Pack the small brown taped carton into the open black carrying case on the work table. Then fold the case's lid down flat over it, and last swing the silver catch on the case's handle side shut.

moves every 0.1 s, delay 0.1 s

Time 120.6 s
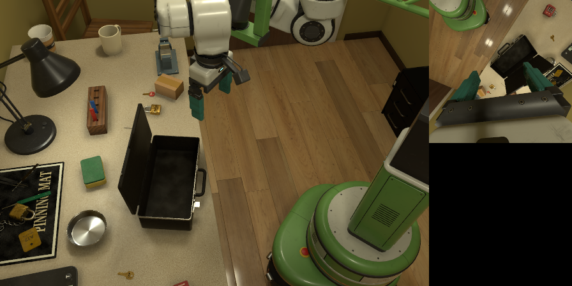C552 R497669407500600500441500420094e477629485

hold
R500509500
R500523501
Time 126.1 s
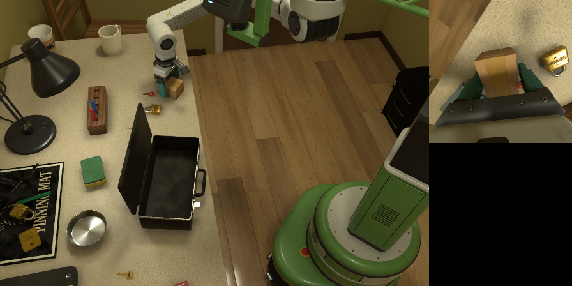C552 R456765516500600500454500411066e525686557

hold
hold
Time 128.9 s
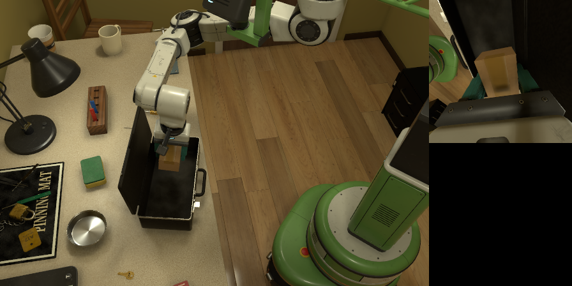C552 R466738420487599501401487507063e479687501

hold
R501511500
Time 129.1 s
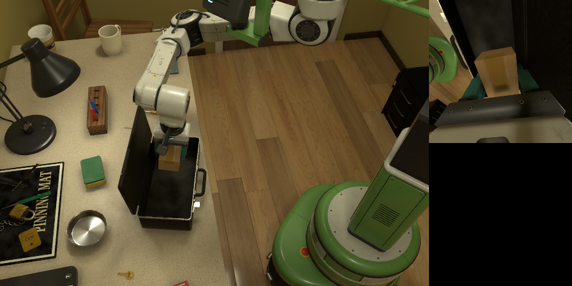C552 R466738420487599500401487507063e479687501

R501524500
R501535501e507520500
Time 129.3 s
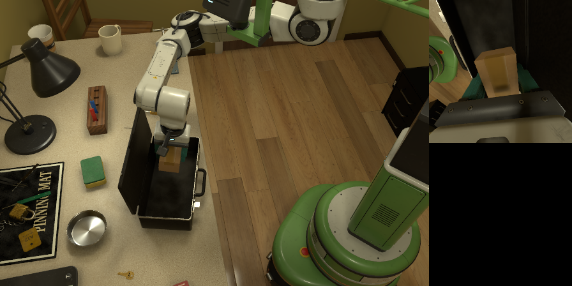C552 R466745420487599501401487507063e480689501

R501539500e508521500
R501537500e508520499
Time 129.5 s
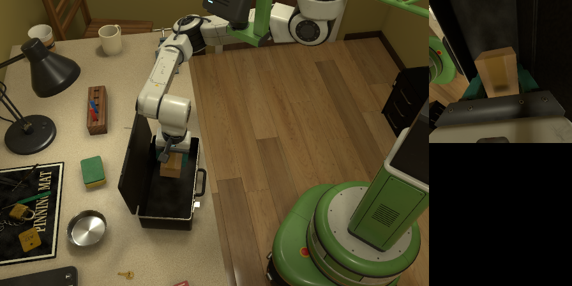C552 R466751420487599501401487507063e482694501

R501531501
R501524501
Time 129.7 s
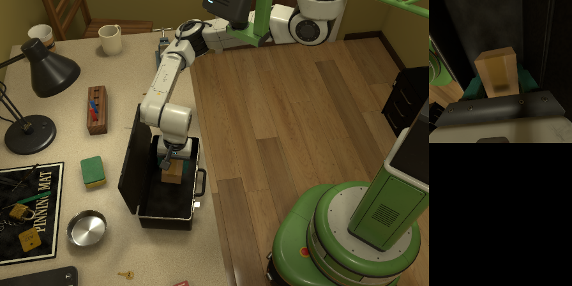C552 R466758420487599501401487507063e483697501

R500516500
R500507499
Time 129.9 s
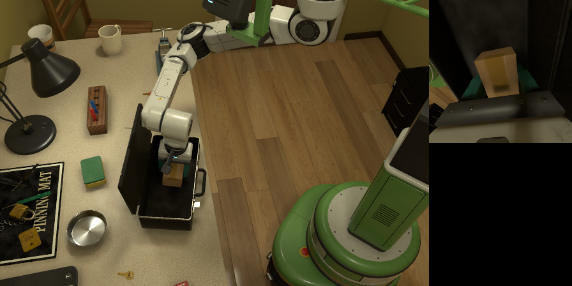C552 R466763420487599501401487507063e484699501

R500502500
hold
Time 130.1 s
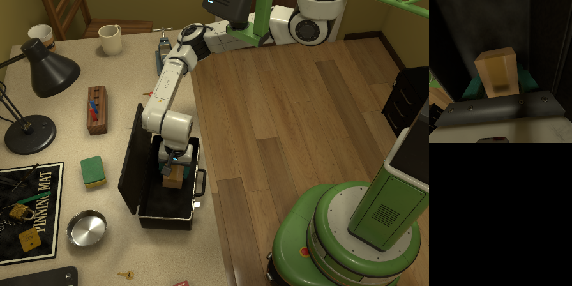C552 R466763420487599500401487507063e484699501

hold
R501499500500500500514
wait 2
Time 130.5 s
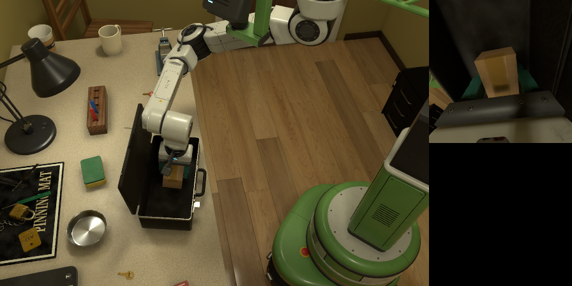C552 R467763420487599500401487507065e484699501

hold
hold
